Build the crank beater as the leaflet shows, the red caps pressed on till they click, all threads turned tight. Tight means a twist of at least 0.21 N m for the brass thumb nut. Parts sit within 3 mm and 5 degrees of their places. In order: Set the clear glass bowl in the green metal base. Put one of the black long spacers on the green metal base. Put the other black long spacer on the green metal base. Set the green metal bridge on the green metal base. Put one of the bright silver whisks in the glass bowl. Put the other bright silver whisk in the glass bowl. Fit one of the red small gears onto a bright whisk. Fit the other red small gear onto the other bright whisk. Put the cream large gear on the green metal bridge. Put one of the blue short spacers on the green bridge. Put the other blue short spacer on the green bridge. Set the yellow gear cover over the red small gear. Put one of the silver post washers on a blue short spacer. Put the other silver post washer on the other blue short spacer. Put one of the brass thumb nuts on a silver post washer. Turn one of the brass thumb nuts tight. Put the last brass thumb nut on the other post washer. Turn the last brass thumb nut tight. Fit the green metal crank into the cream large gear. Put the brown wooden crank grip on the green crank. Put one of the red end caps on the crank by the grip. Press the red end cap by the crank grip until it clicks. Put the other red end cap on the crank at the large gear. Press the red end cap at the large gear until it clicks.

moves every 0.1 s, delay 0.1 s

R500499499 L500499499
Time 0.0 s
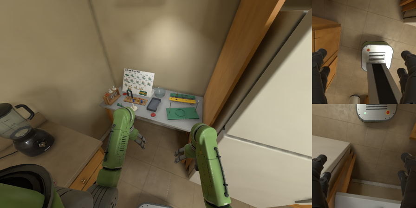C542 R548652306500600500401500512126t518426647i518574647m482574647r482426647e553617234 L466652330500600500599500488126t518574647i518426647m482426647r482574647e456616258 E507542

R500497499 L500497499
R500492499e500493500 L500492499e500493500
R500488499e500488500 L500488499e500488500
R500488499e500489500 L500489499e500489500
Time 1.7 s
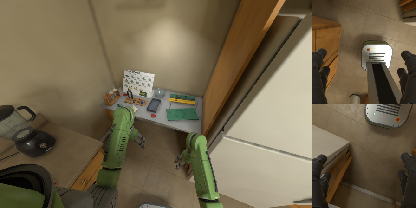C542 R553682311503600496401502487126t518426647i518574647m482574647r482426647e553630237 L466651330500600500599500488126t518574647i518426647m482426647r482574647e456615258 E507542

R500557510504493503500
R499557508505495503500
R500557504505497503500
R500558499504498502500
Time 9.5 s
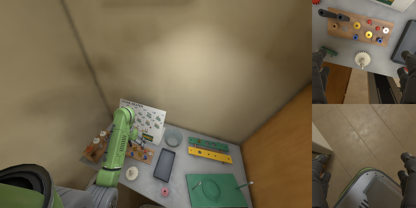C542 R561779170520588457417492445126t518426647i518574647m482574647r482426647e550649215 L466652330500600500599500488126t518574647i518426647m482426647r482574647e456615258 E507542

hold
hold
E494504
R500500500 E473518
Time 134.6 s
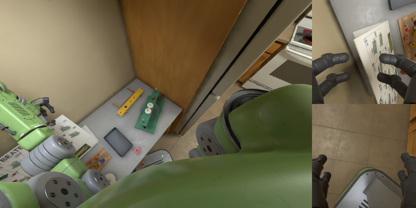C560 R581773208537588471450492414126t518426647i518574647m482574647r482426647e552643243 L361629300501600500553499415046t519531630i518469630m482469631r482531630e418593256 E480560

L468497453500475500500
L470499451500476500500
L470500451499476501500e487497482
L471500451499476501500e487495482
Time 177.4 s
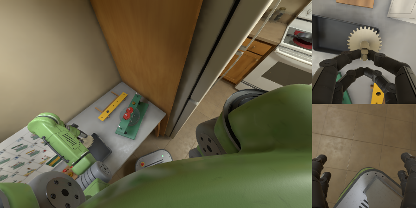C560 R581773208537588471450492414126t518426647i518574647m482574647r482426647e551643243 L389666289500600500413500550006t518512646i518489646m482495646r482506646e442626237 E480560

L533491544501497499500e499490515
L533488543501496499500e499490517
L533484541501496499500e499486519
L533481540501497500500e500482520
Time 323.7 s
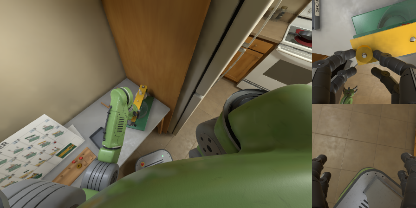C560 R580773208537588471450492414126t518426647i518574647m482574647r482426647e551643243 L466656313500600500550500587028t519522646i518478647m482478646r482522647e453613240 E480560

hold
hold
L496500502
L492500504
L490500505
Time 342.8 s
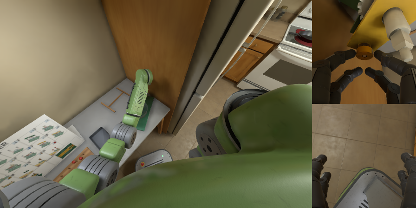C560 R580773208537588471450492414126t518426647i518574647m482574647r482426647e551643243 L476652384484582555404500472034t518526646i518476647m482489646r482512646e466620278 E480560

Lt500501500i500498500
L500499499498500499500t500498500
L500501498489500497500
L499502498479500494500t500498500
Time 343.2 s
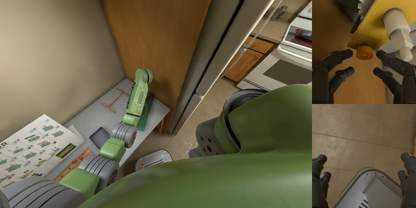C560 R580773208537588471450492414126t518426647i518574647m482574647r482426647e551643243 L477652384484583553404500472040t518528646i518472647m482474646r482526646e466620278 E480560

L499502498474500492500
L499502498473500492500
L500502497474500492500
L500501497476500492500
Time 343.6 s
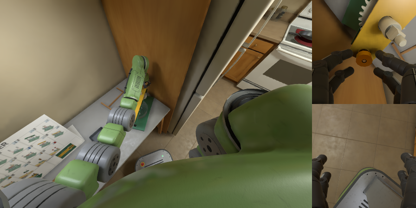C560 R580773208537588471450492414126t518426647i518574647m482574647r482426647e551643243 L477654382493598520404499472038t518527646i518473647m482474646r482527646e465606292 E480560

L500500496483500494500
L499498496492500497500
L499499497
hold
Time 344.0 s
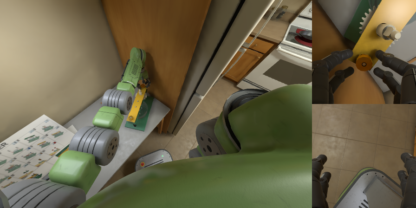C560 R580773207537588470450492414126t518426647i518574647m482574647r482426647e551643242 L477655380500600500404500472038t518527646i518473647m482474646r482527646e464590304 E480560

Li500501500
Lt500495500i500505500m500505500r500496501
Li500505500
Lt500495500i500505500m500505500r500496500
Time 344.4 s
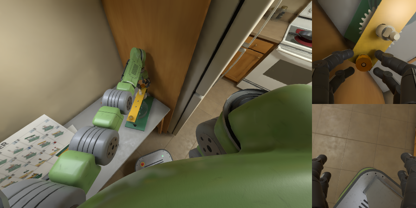C560 R580773208537588471450492414126t518426647i518574647m482574647r482426647e551643243 L477655381500600500404500472033t518524646i518475647m482476646r482525647e464590304 E480560

Lt500495500i500505500m500505500r500494500
Lt500495500i500505500m500505500r500494500
Lt500495500i500505500m500505500r500495500
Lt500495500i500505500m500505500r500494500
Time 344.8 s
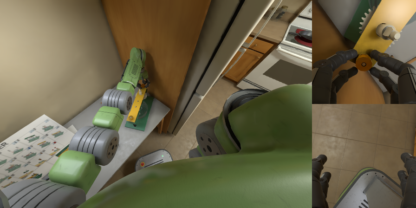C560 R580773208537588471450492414126t518426647i518574647m482574647r482426647e551643243 L477655381500600500404500472021t518518646i518481647m482482646r482519647e464590304 E480560

Lt500495500i500505500m500505500r500494500
Lt500495500i500505500m500505500r500494500
Lt500495500i500506500m500505500r500494500
Lt500495500i500506500m500505500r500494500
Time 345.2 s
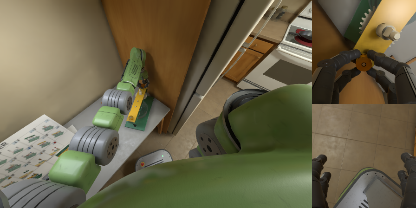C560 R580773208537588471450492414126t518426647i518574647m482574647r482426647e551643243 L477655381500600500404500472009t518512647i518487647m482487647r482512647e464590304 E480560

Lt500501500i500501500m500505500r500494500
Lt500498499i500503499m500502499r500497499
Lt500494497i500509496m500506497r500493496
Lt500491497i500512495m500509496r500490495
Lm500509496
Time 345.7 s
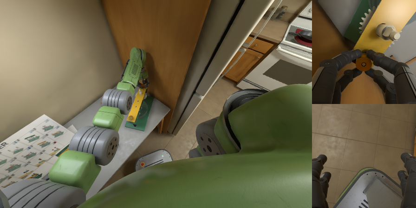C560 R580773208537588471450492414126t518426647i518574647m482574647r482426647e551643243 L477655381500600500404500472006t518511647i518489647m482490647r482509647e464590304 E480560

Lt500493497
Lm500507497r500492497
Lr500493497
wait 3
L500498498
L500498497
hold
Lt499493497i500512495m500508496r500492496
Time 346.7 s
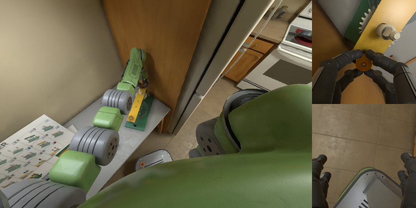C560 R580773207537588470450492414126t518426647i518574647m482574647r482426647e551643242 L477655380500600500404500472004t519509646i518489647m482491646r482507646e464590304 E480560

Lt499492497i500514494m500510496r500491496
Lt500491496i500515493m500511495r500489495
L500498497500505500500
L500498497500524500500
L500498497500545500500i500514494e500489502
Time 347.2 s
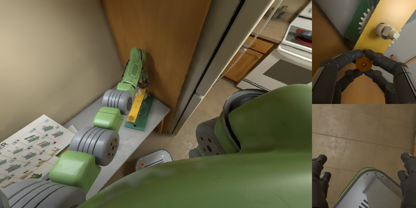C560 R580773207537588470450492414126t518426647i518574647m482574647r482426647e551643242 L477655380500600500403500477003t519509646i518490647m482493646r482506646e464590303 E480560

L499498497500556500500
L499498498500558500500
L500498498500558500500e500496501
L500497498500558500500
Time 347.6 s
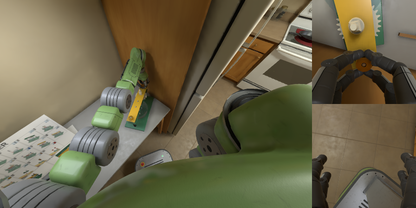C560 R580773207537588470450492414126t518426647i518574647m482574647r482426647e551643242 L477655380500600500414500551000t519507645i518492646m482494645r482506646e464586304 E480560

L499498498500558500500
L499498498500558500500e500500500
L499497498500558500500
L499498498501558500500e500502499
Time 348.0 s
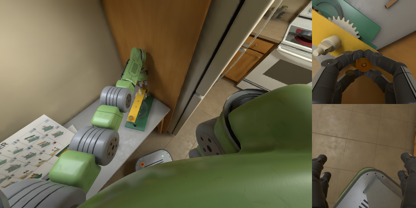C560 R580773207537588470450492414126t518426647i518574647m482574647r482426647e551643242 L477655380500600500478500598000t519507645i518493646m482494645r482506646e464585304 E480560

L499498498501557500500e500501499
L499497498500557500500
L499498498500558500500t499493497i501511495m501508496r501489495e500500501
L499498498500558500500t499495498i501508497m501506498r501492497
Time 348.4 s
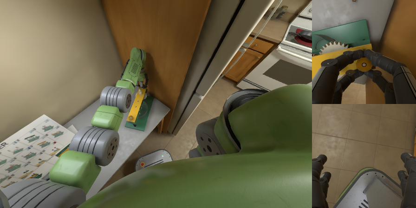C560 R580773207537588471450492414126t518426647i518574647m482574647r482426647e551643242 L477655380500600500555500583000t519507645i518493646m482494645r482506646e464585304 E480560

L499498498500558500500t500499499i500502499m500502499r500498499e500503500
L499498498500548500500t500501500i500499500m500499500r500501500
L499498498500508500500t500501500i500499500m500498500r500501500
L500498498501468500500t500502500i500499500m500498500r500501500
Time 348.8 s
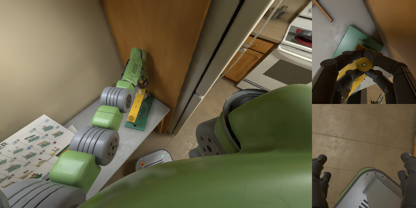C560 R580773207537588471450492414126t518426647i518574647m482574647r482426647e551643242 L477655380500600500596500528001t520508646i518490646m482493645r482508646e464586304 E480560

L500499499501446500500t500503500i500498500m500497500r500502500
L500499499500442500500t499507500i500493500m500493500r500508500
L499499498500442500500t499509501i500491500m500490501r500511500
L499499498500442500500t499506501i500490500m500490501r500511500
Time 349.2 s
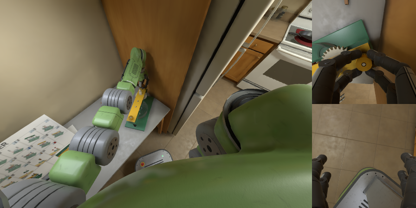C560 R580773208537588471450492414126t518426647i518574647m482574647r482426647e551643243 L477655381500600500553500585011t519514646i518487646m482488645r482512646e464589304 E480560

L499500498500441500500i500495500m500495501r500506500
L499499499500441500500i500499500m500499500r500501500
L499499499500442500500i500502500m500501500
L500499498500442500500r500498500
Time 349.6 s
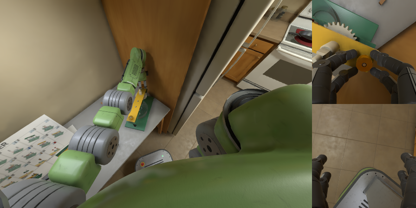C560 R580773208537588471450492414126t518426647i518574647m482574647r482426647e551643243 L477655381500600500474500596021t518518647i518481646m482481646r482519646e464591304 E480560

L500499498500442500500
L499499498501442500500
L499499499501442500500
L499500498500442500500
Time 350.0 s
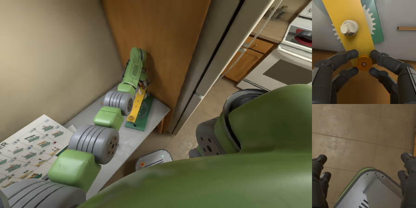C560 R580773208537588471450492414126t518426647i518574647m482574647r482426647e551643243 L477655380500600501412499547020t518518647i518482646m482482646r482518646e464593304 E480560

L500499499500442500500
L500500498500442500500
L499500498500442500500
L499499499500442500500
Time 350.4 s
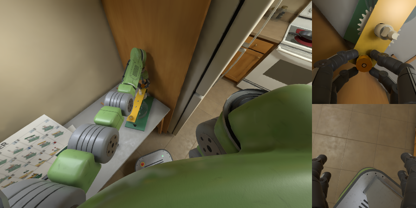C560 R580773208537588471450492414126t518426647i518574647m482574647r482426647e551643243 L477655380499600500405499468020t518518647i518482646m482482646r482518646e464593304 E480560

L499498499501442500500
L499499499501442500500t500496499i500502500m500503500r500498500
L499500498500442499500t500494499i500504500m500504500r500496500
L499499499500447499500t500495500m500504500
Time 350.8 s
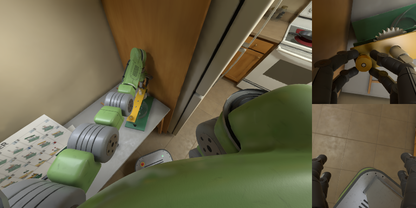C560 R580773208537588471450492414126t518426647i518574647m482574647r482426647e551643243 L477655381499600500459500409016t518516646i518483646m482483646r482517646e464594304 E480560

L499499498500466500500t500496500i500504500m500504500r500496500
Lt500496500i500504500m500504500r500496500
Lt500495500i500504500m500504500r500496500
L500499499t500496500i500504500m500505500r500496500
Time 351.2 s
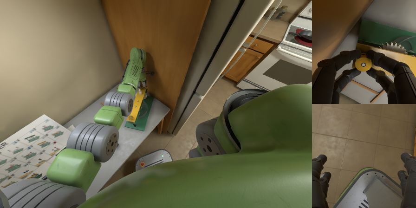C560 R580773208537588471450492414126t518426647i518574647m482574647r482426647e551643243 L477655380500600500498500400007t518510646i518488646m482488647r482512646e464594304 E480560

Lt500495500i500505500m500505500r500496500
Lt500495500i500505500m500506500r500496500
L499500498500505500500i500505500m500506500r500495500
L499500498500524500500i500505500m500506499r500494500
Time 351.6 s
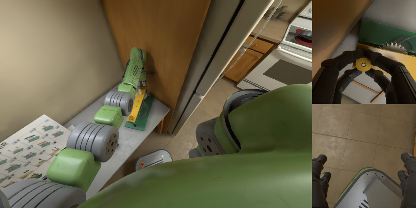C560 R580773208537588471450492414126t518426647i518574647m482574647r482426647e551643243 L477655381500600500497500400000t519507648i518491647m482490648r482510647e464594304 E480560

L499500498500543500500t500494497i500507497m500508496r500493497
L499500498500553500500t500492496i500511495m500512494r500490495
L500500498500554500500t499488494i500517492m500517492r500485492
L500499498500555500500
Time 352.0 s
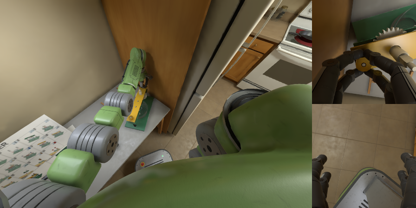C560 R580773208537588470450492414126t518426647i518574647m482574647r482426647e551643242 L477655380500600500442500419000t519505647i518492647m482493647r482507647e464594304 E480560

L500499498500555500500
L499499498500556500500t499491496
L499499498500556500500
L499499498500555500500
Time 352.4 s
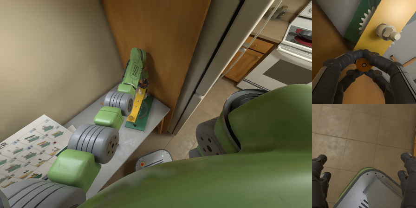C560 R580773207537588471450492414126t518426647i518574647m482574647r482426647e551643242 L477655380500600500401500483000t519502646i518494647m482494647r482507647e464593304 E480560

L499499498500555500500
L499499498500555500500
L499499498500555500500
L499499498500555500500
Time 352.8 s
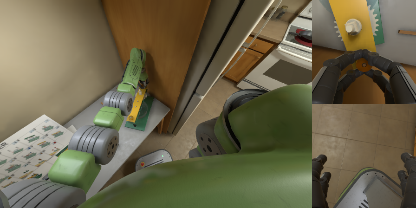C560 R580773207537588471450492414126t518426647i518574647m482574647r482426647e551643242 L477655380500600500417500556000t520502646i518494647m482494647r482507647e464592304 E480560

L499499498500556500500
L499499498500556500500
L499499499500555500500
L499499499500555500500
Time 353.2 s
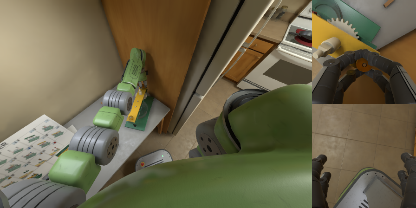C560 R580773208537588471450492414126t518426647i518574647m482574647r482426647e551643242 L477655380500600500481500598000t520502646i518494647m482495647r482508647e464591304 E480560

L500499499500555500500t499493496i500513493m500513493
L500499499500555500500t499499498i500507496m500507496r500492496
L500499498501546500500t499510500i500496499m500495499r500503499
L500499498501508500500t499515501i500489500m500488500r500510500
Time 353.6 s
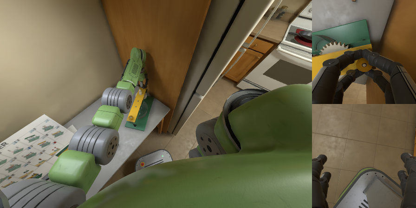C560 R580773208537588471450492414126t518426647i518574647m482574647r482426647e551643243 L477655381500600500554501584000t520503645i518493646m482494646r482508646e464588305 E480560

L500498499500469500500t499515501i500488500m500488500r500511500
L499499499500449500500t499512501i500489501m500488501r500509501
L499499498500445500500t500504500i500496500m500495500r500504500
L499500498500445500500t500499500m500499500r500501500
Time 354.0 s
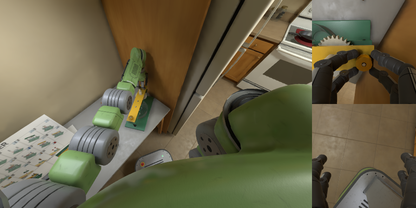C560 R580773208537588471450492414126t518426647i518574647m482574647r482426647e551643243 L477655381500600500518500598023t518520646i518481646m482481646r482519647e464589304 E480560

L499499499500445500500i500501500r500499500
L499499499500445500500m500501500
L499499498500445500500
L500499498501445500500
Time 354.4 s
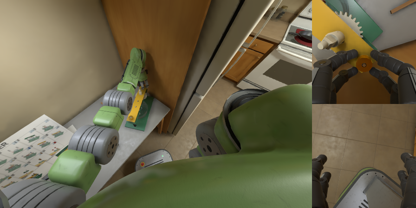C560 R580773208537588471450492414126t518426647i518574647m482574647r482426647e551643243 L477655381500600500443500582020t519518646i518482646m482481646r482518646e464591304 E480560

L500499498500445500500
L500499498500445500500
L499499499500445500500
L499500499500445500500
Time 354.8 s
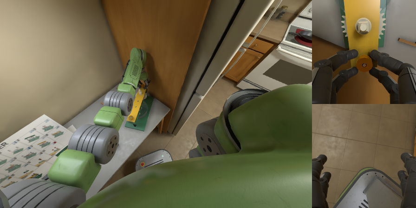C560 R580773208537588471450492414126t518426647i518574647m482574647r482426647e551643243 L477655380500600500402500519020t519518646i518482646m482481646r482518646e464593304 E480560

L499499499500445500500
L499499498500445500500
L500499498501445500500
L500499499501444500500
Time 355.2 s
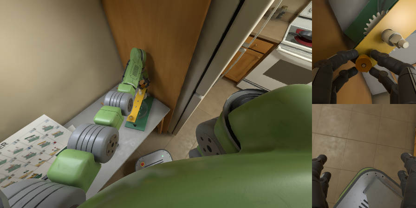C560 R580773208537588471450492414126t518426647i518574647m482574647r482426647e551643242 L477655380500600500416500445020t519518646i518482646m482481646r482518646e464593304 E480560

L499499499500445500500t500497500i500503500m500503500r500497500
L499498499500445500500t500496500i500505500m500504500r500495500
L499499498500450500500t500496500m500504500
L499500498501468500500t500496500i500505500m500504500r500495500
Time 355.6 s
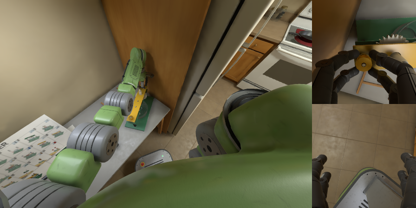C560 R580773208537588471450492414126t518426647i518574647m482574647r482426647e551643243 L477655380499600500479500402014t519515646i518485647m482484646r482515647e464593305 E480560

L499499499t500496500i500505500m500504500r500495500
Lt500496500i500505500m500504500r500495500
Lt500498500i500505500m500505500r500495500
L500499498500505500500t500501500i500500499m500499500r500497500
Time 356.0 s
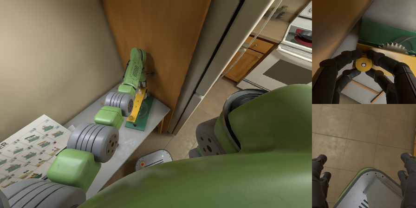C560 R580773208537588471450492414126t518426647i518574647m482574647r482426647e551643243 L477655381499600500498500400006t519511647i518489647m482488647r482510647e464594304 E480560

L499499499500524500500t500497499i500505498m500505498r500495498
L499500499500543500500t500493497i500510495m500510495r500490495
L499499498500553500500m500509496
L500499498500555500500t500493497i500511495m500509496r500490495
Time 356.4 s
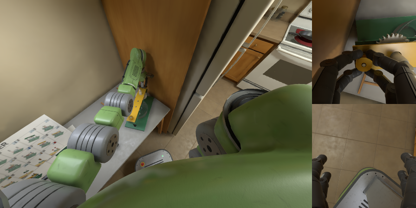C560 R580773208537588471450492414126t518426647i518574647m482574647r482426647e551643243 L477655381500600500459500409003t519510646i518490646m482490646r482508646e464594304 E480560

L500499498500555500500i500512495m500510496r500489495
L500498498500555500500t499493497i500512495m500511495r500488494
L499498498500555500500
L499498498500555500500
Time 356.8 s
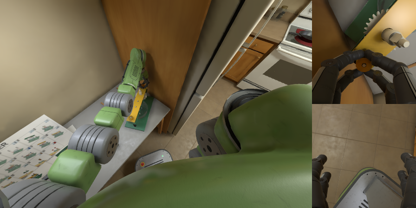C560 R580773207537588470450492414126t518426647i518574647m482574647r482426647e551643242 L477655380500600500407500464000t519507645i518493645m482492645r482507646e464594304 E480560

L500498498500555500500
L500498498500556500500
L500498498500556500500
L499498498500555500500
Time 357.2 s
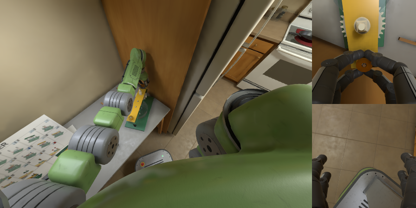C560 R580773207537588470450492414126t518426647i518574647m482574647r482426647e551643242 L477655380500600500408500540000t519507645i518493645m482493644r482507645e464593304 E480560

L499498498500555500500
L499498498500555500500
L499498498500555500500e500500500
L499498498500555500500
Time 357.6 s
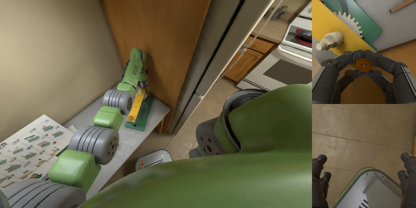C560 R580773207537588470450492414126t518426647i518574647m482574647r482426647e551643242 L477655380500600500462500593000t519507645i518493645m482493644r482507645e464591304 E480560

L499498498501555500500
L499498498501556500500m500508497
L499498498500555500500t500500499i500505497m500503498r500495497
L500498498500545500500t500507501i500495500m500495501r500505500
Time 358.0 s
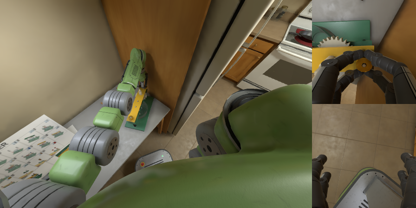C560 R580773207537588471450492414126t518426647i518574647m482574647r482426647e551643242 L477655380500600500538500592000t519507645i518493645m482493644r482507645e464591304 E480560

L500498498500508500500t500510501i500490501m500490502r500510501
L500498499500470500500t499510502i500489502m500489503r500511502
L499499498500449500500t499507501i500491501m500490502r500508501
L499499498500445500500t500502500i500496500m500496500r500503500
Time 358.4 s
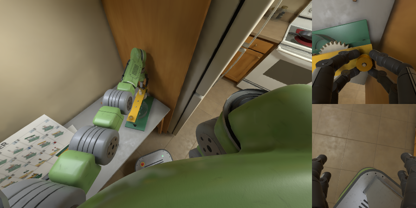C560 R580773208537588471450492414126t518426647i518574647m482574647r482426647e551643243 L477655381500600500537500593018t519517646i518483646m482484647r482517647e465590304 E480560

L499500498500445500500i500499500m500499500
L499499499501445500500t500499500i500501500m500501500
L499500499501444500500
L499500498500445500500
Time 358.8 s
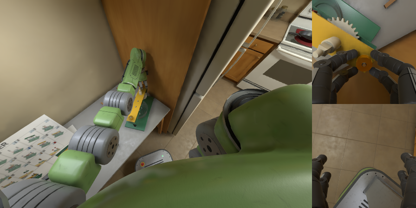C560 R580773208537588471450492414126t518426647i518574647m482574647r482426647e551643242 L477655381500600500460499592020t519518646i518481646m482481647r482518646e464592304 E480560

L500499499500445500500
L500499498500445500500
L500498499500445500500
L499499498500445499500
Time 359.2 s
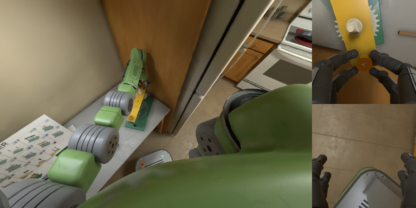C560 R580773208537588471450492414126t518426647i518574647m482574647r482426647e551643243 L477655380499600500407499537020t518518646i518482646m482482647r482518646e464593304 E480560

L499499499501445499500
L499500498500445500500
L499499499500445500500
L499499498500445500500
